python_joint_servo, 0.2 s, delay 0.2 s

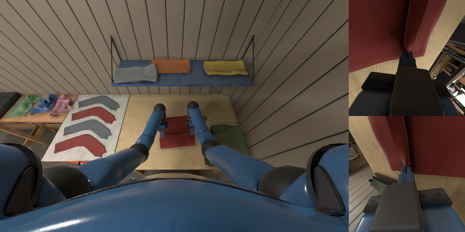R joints -11 24 61 3 -114 -84, 459 -134 35, -49 -4 -87, 87 8 -49, 3. L joints -14 22 65 10 -114 -69, 440 87 34, -49 -4 -87, -87 -7 49, 4. Torso joints 727. Base. Head 0 58. Camera 101 0 859, 53 0 -85, 0 -100 0
right.servo_j([-0.185, 0.421, 1.063, 0.053, -1.991, -1.464])
right.gripper.move(0.003)
left.servo_j([-0.251, 0.377, 1.129, 0.176, -1.986, -1.208])
left.gripper.move(0.004)
torso.move(0.727)
base.move(0.000, 0.000, 0.000)
head.move(0.000, 1.012)

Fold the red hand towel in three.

right.servo_j([-0.185, 0.436, 1.028, 0.052, -1.985, -1.464])
right.gripper.move(0.001)
left.servo_j([-0.249, 0.386, 1.110, 0.177, -1.983, -1.210])
left.gripper.move(0.002)
